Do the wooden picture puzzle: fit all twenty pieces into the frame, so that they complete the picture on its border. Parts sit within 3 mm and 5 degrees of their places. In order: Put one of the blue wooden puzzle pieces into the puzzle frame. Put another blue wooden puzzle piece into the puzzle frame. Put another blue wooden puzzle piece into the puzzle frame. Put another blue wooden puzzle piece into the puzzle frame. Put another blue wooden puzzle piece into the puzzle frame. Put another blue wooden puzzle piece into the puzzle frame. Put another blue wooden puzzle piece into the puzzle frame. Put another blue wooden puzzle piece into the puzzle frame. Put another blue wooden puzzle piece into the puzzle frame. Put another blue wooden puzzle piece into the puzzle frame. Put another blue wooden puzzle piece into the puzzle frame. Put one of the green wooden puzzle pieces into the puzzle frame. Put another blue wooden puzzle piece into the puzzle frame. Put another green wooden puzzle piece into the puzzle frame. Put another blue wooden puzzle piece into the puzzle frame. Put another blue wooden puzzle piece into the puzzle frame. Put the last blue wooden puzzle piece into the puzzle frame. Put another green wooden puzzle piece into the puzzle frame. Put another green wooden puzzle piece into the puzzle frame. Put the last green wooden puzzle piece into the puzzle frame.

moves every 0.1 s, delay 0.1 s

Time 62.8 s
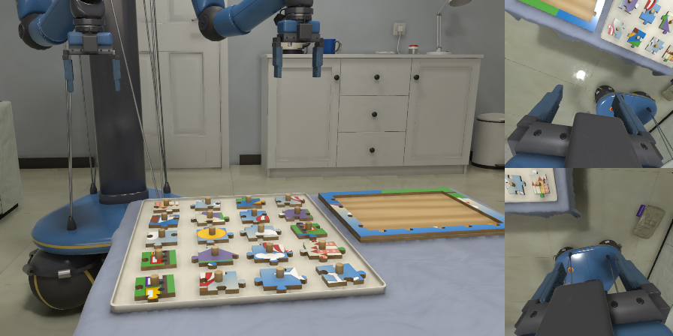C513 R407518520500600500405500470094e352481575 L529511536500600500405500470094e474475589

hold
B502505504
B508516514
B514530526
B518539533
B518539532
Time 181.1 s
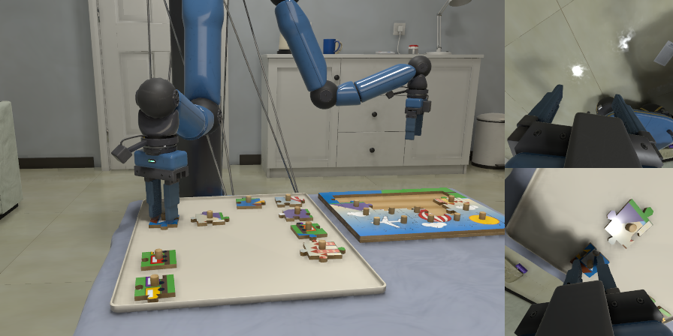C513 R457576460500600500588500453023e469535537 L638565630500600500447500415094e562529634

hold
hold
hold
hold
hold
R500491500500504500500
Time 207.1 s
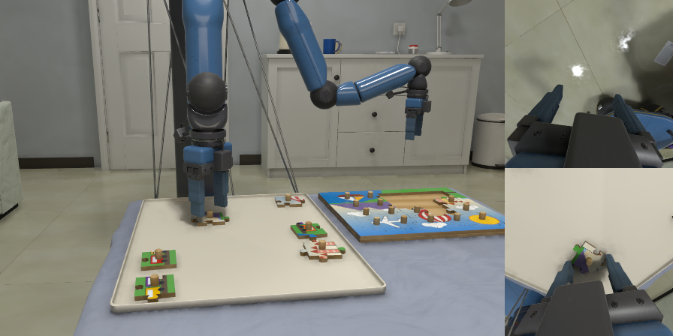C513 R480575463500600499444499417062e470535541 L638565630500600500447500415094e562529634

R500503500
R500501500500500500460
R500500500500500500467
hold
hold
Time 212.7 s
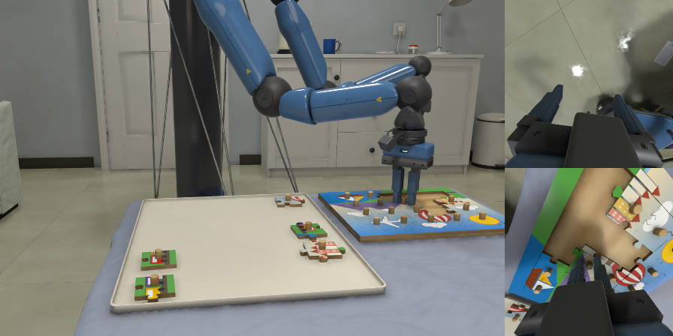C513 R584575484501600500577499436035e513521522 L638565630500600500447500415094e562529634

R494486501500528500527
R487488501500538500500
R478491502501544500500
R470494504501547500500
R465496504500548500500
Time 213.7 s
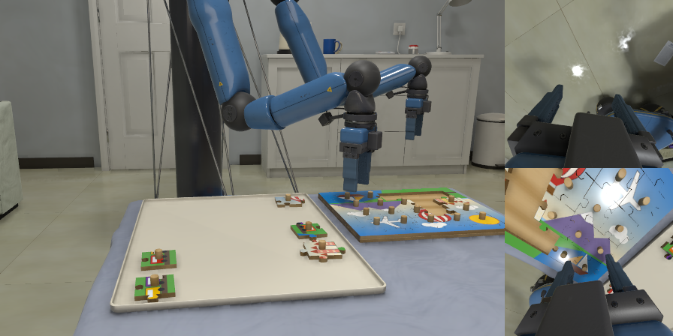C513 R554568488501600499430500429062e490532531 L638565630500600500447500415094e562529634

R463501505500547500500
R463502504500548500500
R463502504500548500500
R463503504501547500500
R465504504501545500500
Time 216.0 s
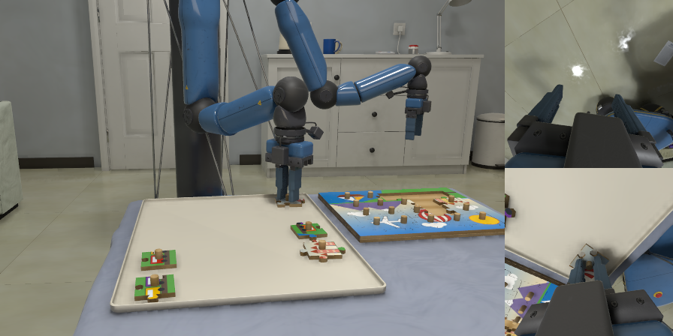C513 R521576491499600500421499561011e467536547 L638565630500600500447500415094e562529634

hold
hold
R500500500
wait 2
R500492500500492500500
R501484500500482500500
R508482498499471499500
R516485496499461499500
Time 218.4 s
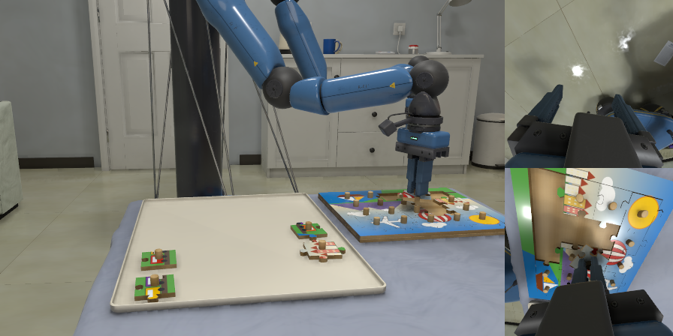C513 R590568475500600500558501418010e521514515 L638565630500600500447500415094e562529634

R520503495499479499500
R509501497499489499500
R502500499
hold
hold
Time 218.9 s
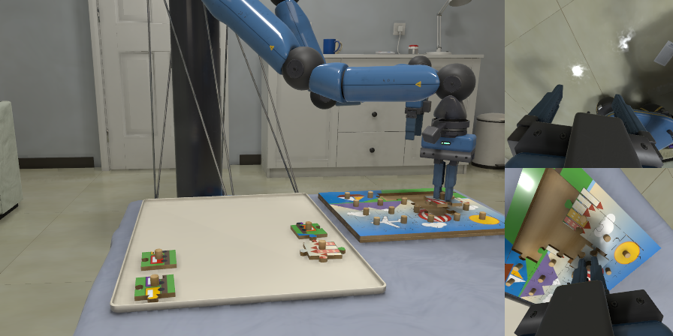C513 R600569473501600500583499445010e530505512 L638565630500600500447500415094e562529634

R500500500
hold
hold
R500505500
R500510500500501500500
R500509500
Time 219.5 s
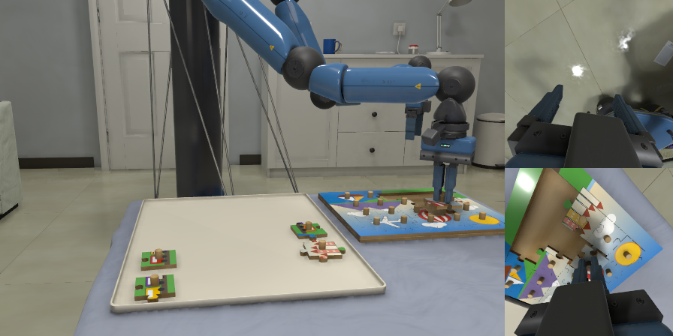C513 R600572473500600500583500444010e530504511 L638565630500600500447500415094e562529634

R500506500
R499505500
R500503500
R500501500
R500501500
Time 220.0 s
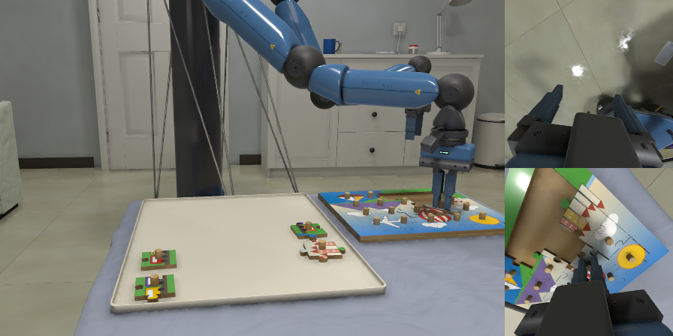C513 R600574473500600500583499444010e530504511 L638565630500600500447500415094e562529634

hold
hold
hold
R500499501
hold
hold
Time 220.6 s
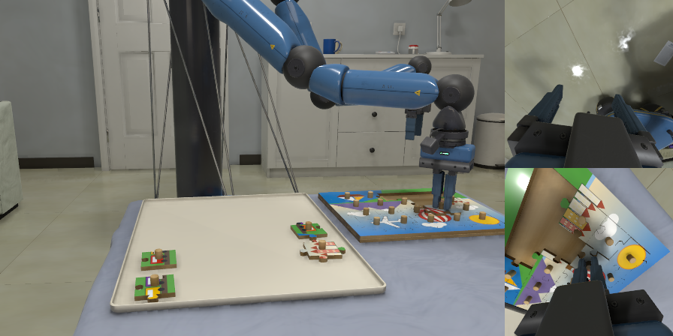C513 R600574473501600500583499444010e530504511 L638565630500600500447500415094e562529634

hold
R499499500
R499499499
hold
R501500499
hold
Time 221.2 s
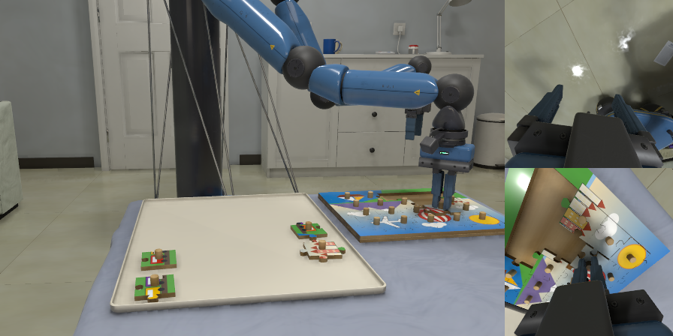C513 R600574473500600500583499444010e530504511 L638565630500600500447500415094e562529634

R501499500500499500500
R500500501
R499500501500501500500
hold
hold
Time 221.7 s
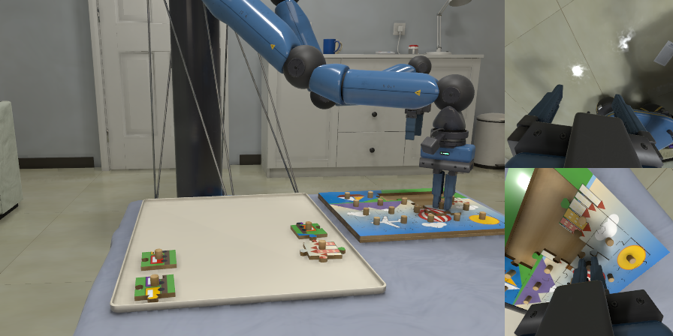C513 R600574473500600500583499444010e530504511 L638565630500600500447500415094e562529634

R500500500
hold
R500502500
R500504500500499500500
R500503500
R500501500500500500500
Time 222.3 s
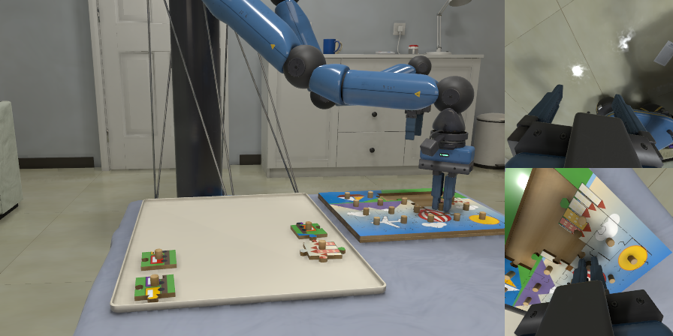C513 R600576473500600500583500444010e530503511 L638565630500600500447500415094e562529634

hold
hold
R500501500500500500510
hold
hold
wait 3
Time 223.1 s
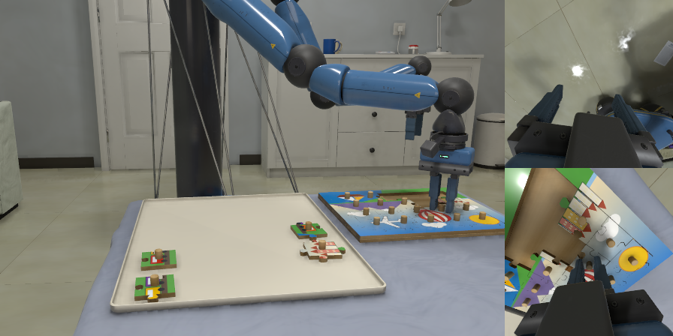C513 R600576473500600500583500444020e531503511 L638565630500600500447500415094e562529634

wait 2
R500493500500505500540
R498487499500512500540
R491486493500520500540
R481487486500527500536
R466490477500531500500
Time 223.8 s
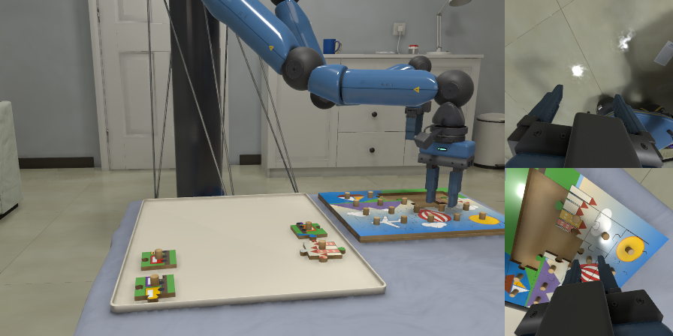C513 R597571471500600500568499426047e527507511 L638565630500600500447500415094e562529634

R454494470500532500500
R447496465500533500500
R445497462501533501500
R445498462501533501500
R444500462500533500500
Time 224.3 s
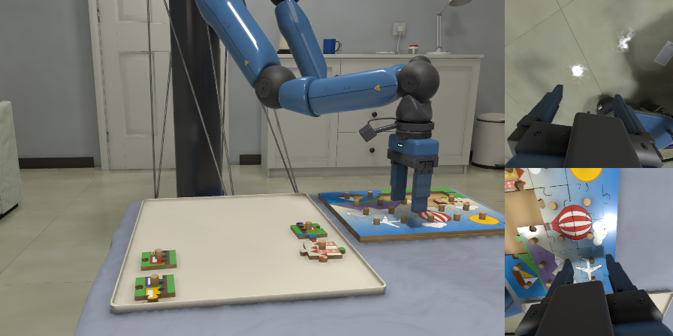C513 R570568452500600500511500401062e510516506 L638565630500600500447500415094e562529634

R444502462500533500500
R445502462500532501500
R447504463500531501500
R451505466499529501500
R462504475499522501500
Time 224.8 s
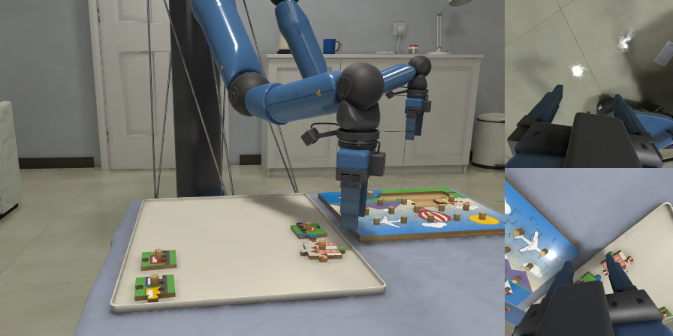C513 R542569433500600500455501410062e499518500 L638565630500600500447500415094e562529634

R475504484500514500500
R489502492500507500500
R497500498
R500500500
hold
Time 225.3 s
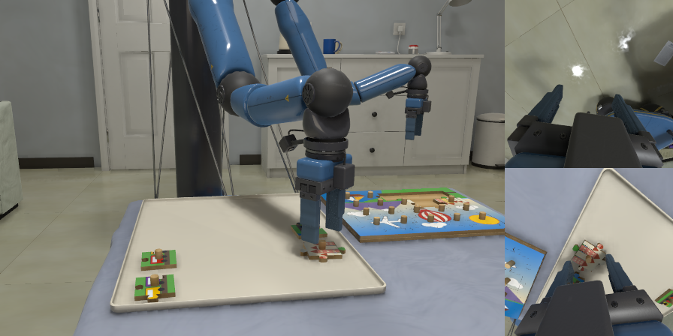C513 R530571425500600500435500424062e494518496 L638565630500600500447500415094e562529634

hold
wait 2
R501507500500500500460
R501514500500500500460
R501513501500500500460
R501507501
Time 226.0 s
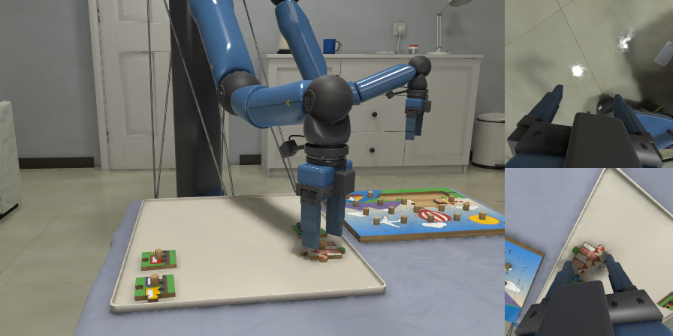C513 R531574425500600500435500424062e494518496 L638565630500600500447500415094e562529634

R500503500
R500501500500500500460
R500500500500500500464
hold
hold
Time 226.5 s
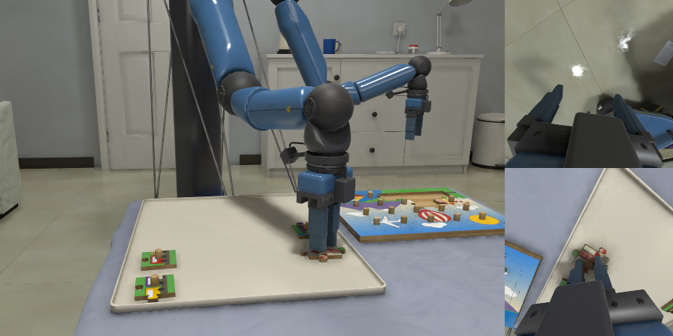C513 R531576425500600500435500424021e494518497 L638565630500600500447500415094e562529634

hold
hold
R500491500500495500500
R501484501500490500500
R507482507500484500500
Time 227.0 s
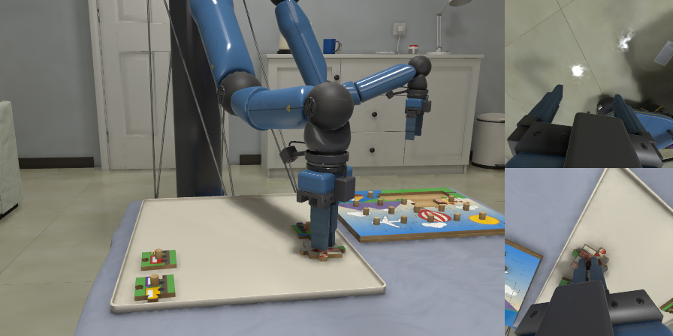C513 R531575425500600500437500422010e494518497 L638565630500600500447500415094e562529634

R515484515500478500500
R527489525500474500500
R538493533500472500500
R543495539500472500500
R544497541501472500500
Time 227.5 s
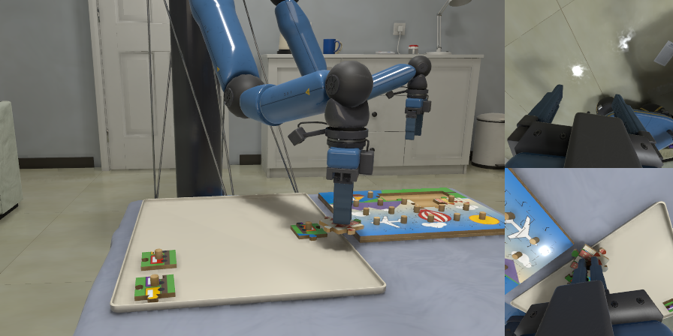C513 R543568436500600499476499403010e498520502 L638565630500600500447500415094e562529634

R545498541501472500500
R546498541500473500500
R546499542500473499500
R546500542500473499500
R545502541500472500500
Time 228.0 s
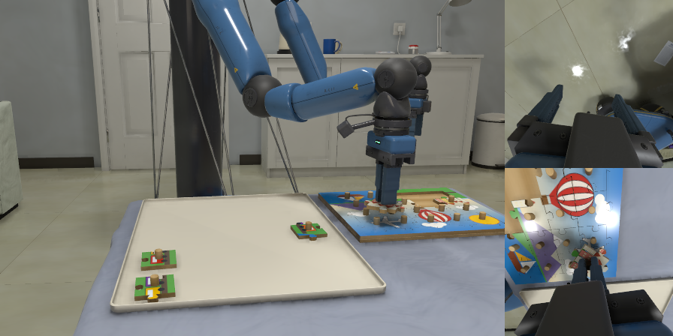C513 R568567459500600499529500404010e508520511 L638565630500600500447500415094e562529634

R545503541501473500500
R544503540501474499500
R540504536500476499500
R530504528500481500500
R520503518500488500500
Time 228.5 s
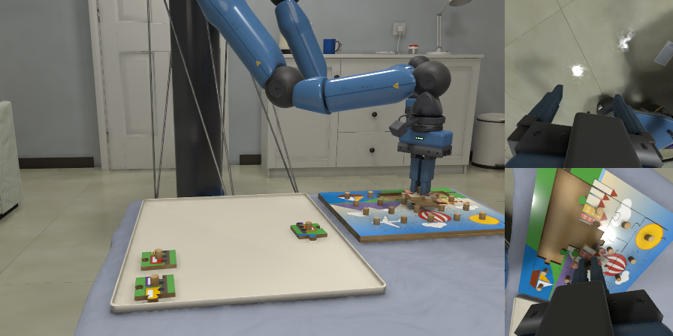C513 R594569483500600500575500434010e524513519 L638565630500600500447500415094e562529634

R509502509500494499500
hold
hold
hold
hold
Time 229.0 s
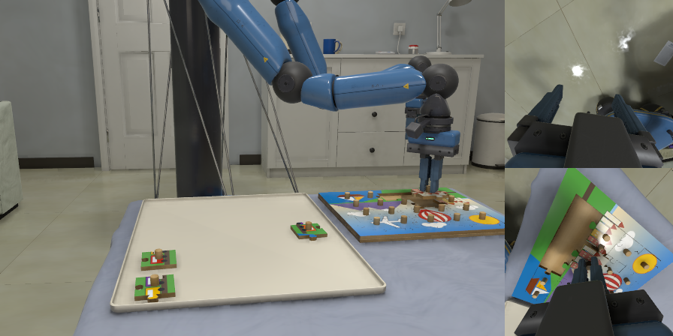C513 R598570486500600500580500440010e525513520 L638565630500600500447500415094e562529634

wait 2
R500505500
R500509500500501500500
R500509500
R500507500
R500505500
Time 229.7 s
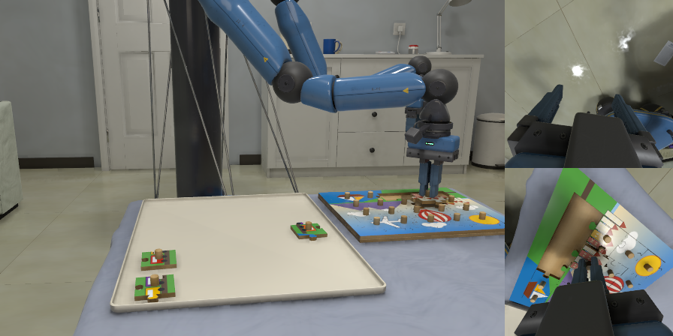C513 R598573486500600500579500439010e525513520 L638565630500600500447500415094e562529634

R500503500
hold
R500500500
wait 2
R500502500
R500505500
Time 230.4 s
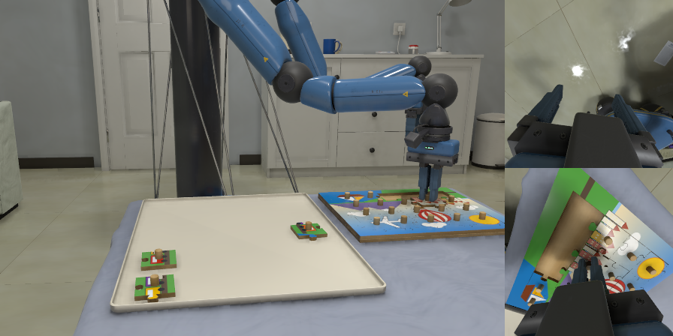C513 R598575486500600500579500439010e525513520 L638565630500600500447500415094e562529634

hold
R500500500500499500500
R500500500
hold
R500500500500500500510
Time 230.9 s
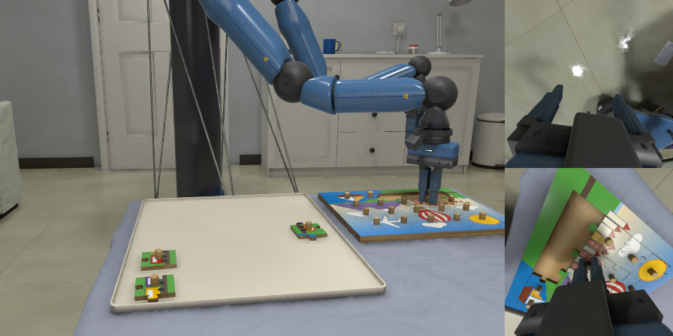C513 R598576486500600500580500440010e525512520 L638565630500600500447500415094e562529634

hold
hold
hold
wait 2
R500494500500500500540
R498488499500500500540
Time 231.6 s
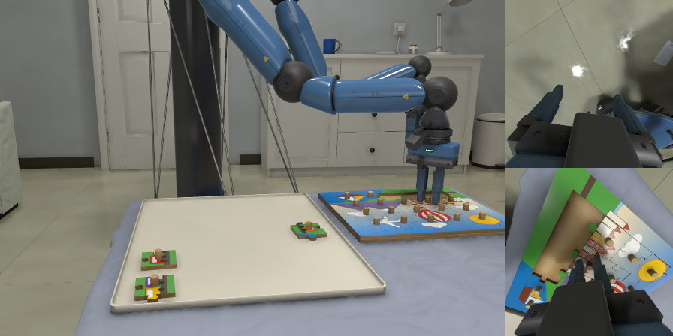C513 R598576486500600500580500440027e525512520 L638565630500600500447500415094e562529634

R491486495500499500527
R480487489500498500500
R466490481500496500500
R453493474500494500500
R447496471500492500500
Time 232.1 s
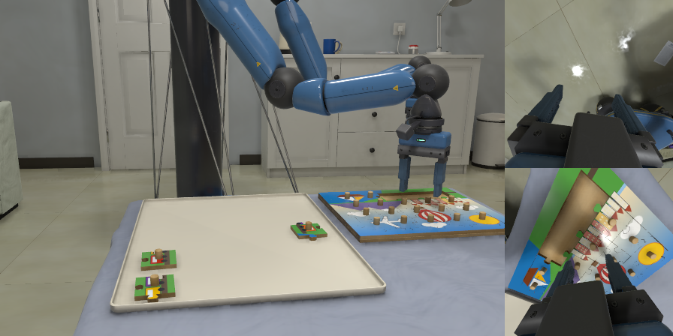C513 R586569480501600500583499444062e514520519 L638565630500600500447500415094e562529634

R445497469500492501500
R443498469500492501500
R443500469500492500500
R443502468500493500500
R444503468500493501500
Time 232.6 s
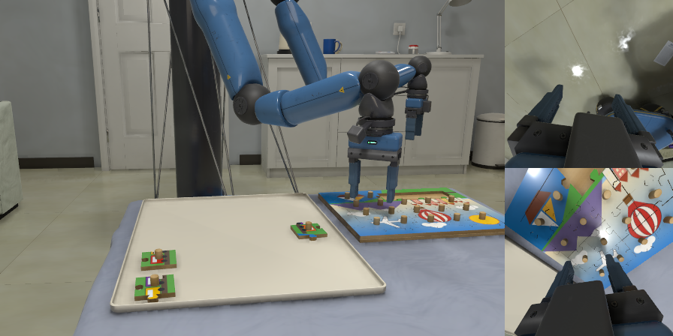C513 R555568463501600500590499457062e497527517 L638565630500600500447500415094e562529634

R446504470500493501500
R450505472500493501500
R461505479500494501500
R475504486
R488502493499499500500
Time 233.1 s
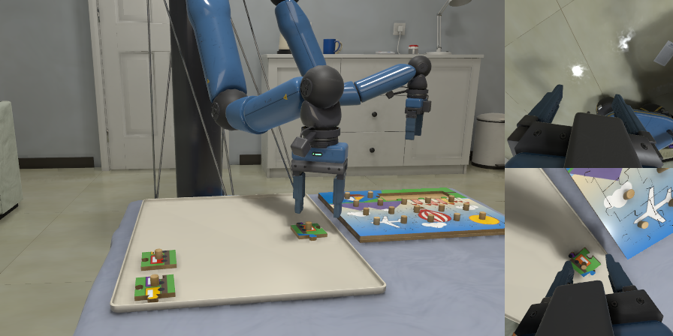C513 R529570449501600501595500468062e488529515 L638565630500600500447500415094e562529634

hold
hold
hold
hold
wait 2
R500508500500500500460
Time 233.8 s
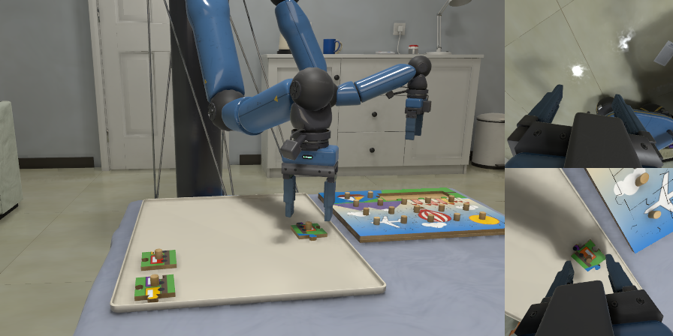C513 R527571447501600500595499469062e487529515 L638565630500600500447500415094e562529634

R500515500500500500460
R500513501500500500460
R500507501
R500503500500500500460
R500501500500500500460
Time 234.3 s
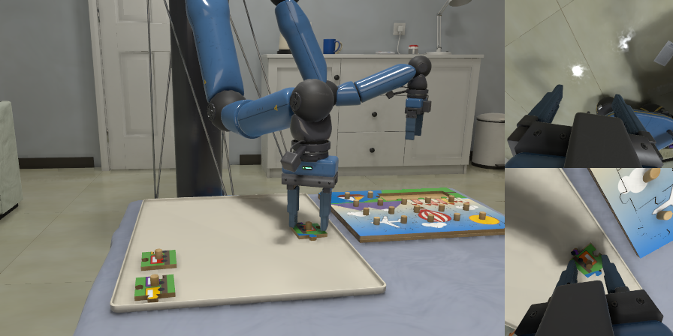C513 R527576448500600500595500469033e487529516 L638565630500600500447500415094e562529634

hold
hold
hold
hold
hold
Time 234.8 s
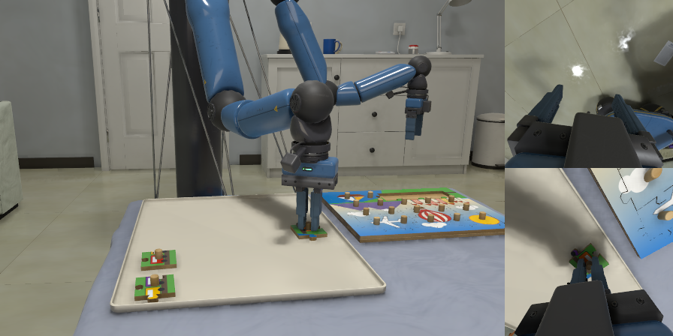C513 R527576448500600500595500469011e487529516 L638565630500600500447500415094e562529634

hold
R500491500500505500500
R501484501500511500500
R507482506500519500500
R515484514500526500500
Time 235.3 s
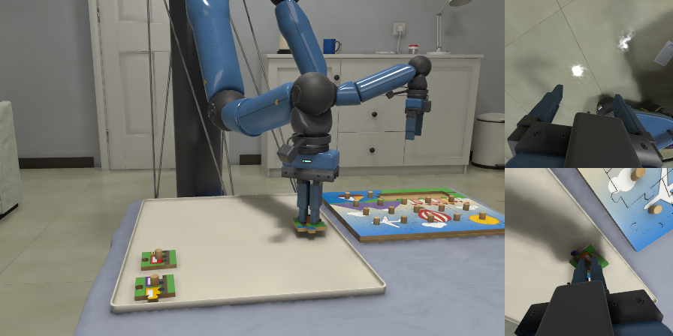C513 R528572448501600500590499457010e487529515 L638565630500600500447500415094e562529634

R526488524500530500500
R535493533501532500500
R541496538501533500500
R543497540501532500500
R544498541500532500500
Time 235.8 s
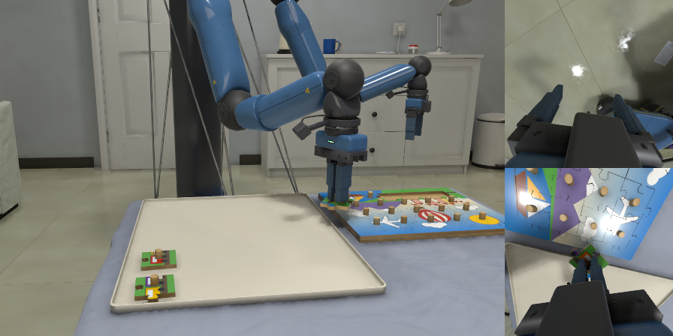C513 R548567467500600500546500411010e494529521 L638565630500600500447500415094e562529634

R544499540500533499500
R544501540500533499500
R544502540501532499500
R542503538501531499500
R539505536500529500500
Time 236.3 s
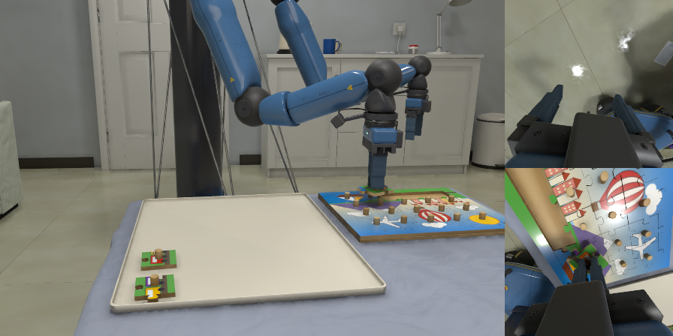C513 R572568489500600500486500401010e504527526 L638565630500600500447500415094e562529634

R530505527500522500500
R519504517500515499500
R509502508501508499500
hold
hold
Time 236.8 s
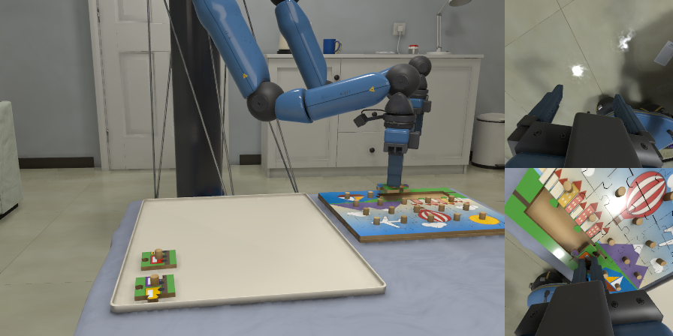C513 R582570498500600500462500407010e509525528 L638565630500600500447500415094e562529634

hold
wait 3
R500505500
R500510500
R500510500
R500507500
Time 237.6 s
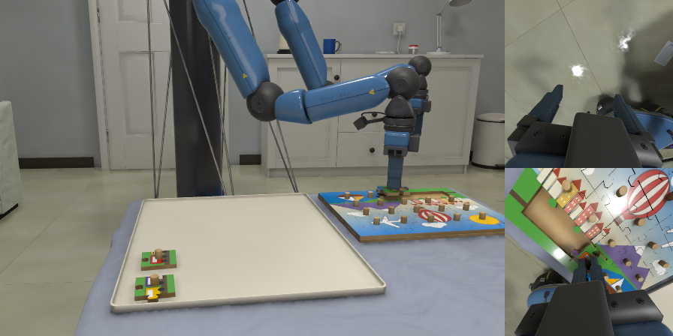C513 R582572498500600500462500407010e509525528 L638565630500600500447500415094e562529634

R500505500
R500503500
hold
hold
hold
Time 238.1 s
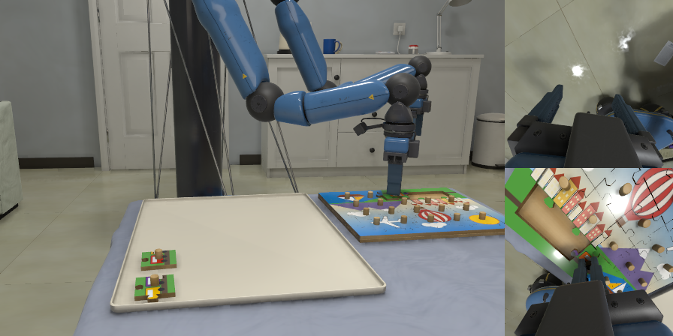C513 R582575498500600500462500407010e509525528 L638565630500600500447500415094e562529634

R500502500
R500505500
hold
R500501500
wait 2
R500500500500501500510
hold
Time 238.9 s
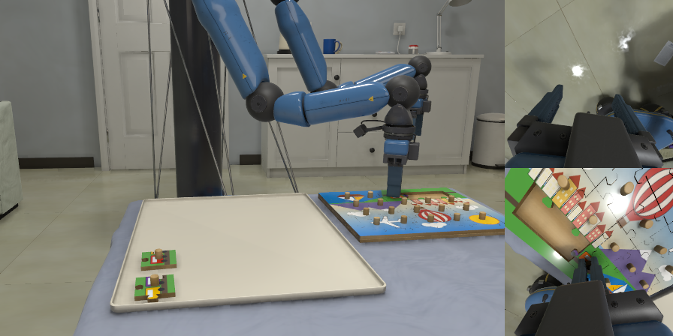C513 R582576498500600500462500408010e509525528 L638565630500600500447500415094e562529634

hold
hold
hold
hold
R500494500500499500540
R498488499500500500540
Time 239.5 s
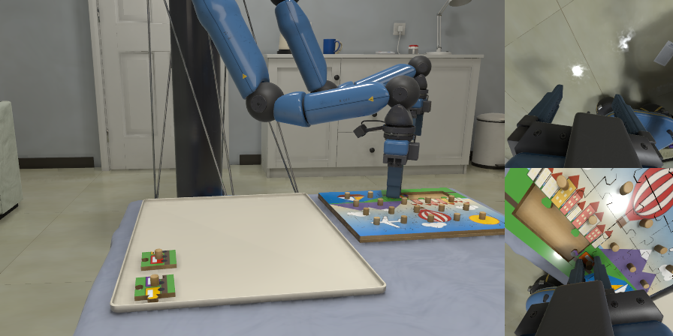C513 R582576498500600500462500408027e509525528 L638565630500600500447500415094e562529634

R492486493500501500527
R483488485
R471492474500501500500
R460495464500502500500
R454496459500502500500
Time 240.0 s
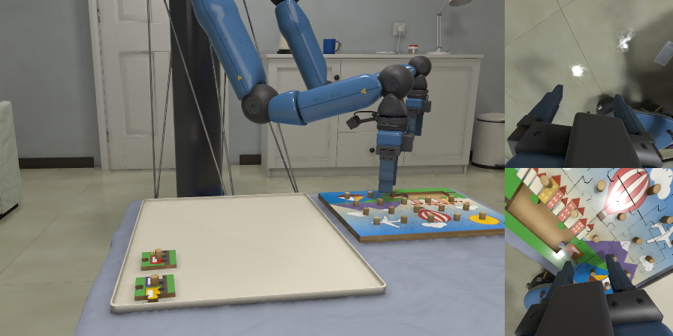C513 R572570489500600500460500408061e502528526 L638565630500600500447500415094e562529634

R452497457500502500500
R451498456500502501500
R451498455499502501500
R451498456499502500500
R451498456500502500500
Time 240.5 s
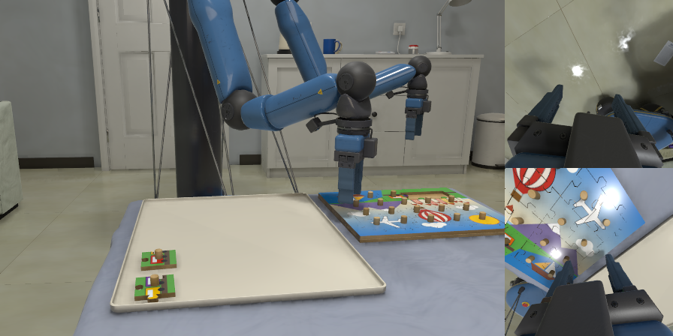C513 R548568467500600500457500410061e493529521 L638565630500600500447500415094e562529634

R451499455500503501500
R451500455499503501500
R451500455499502501500
R451500455499502501500
R451500455499502500500
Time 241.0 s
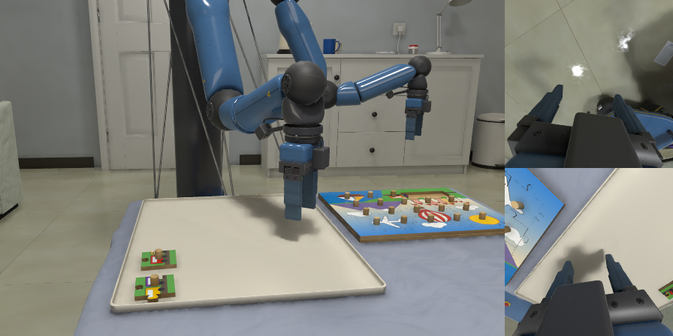C513 R518568440500600500453500412061e485527509 L638565630500600500447500415094e562529634

R451501456500502500500
R451501455500502501500
R451501455499502501500
R451502455499502500500
R452502455499503500500
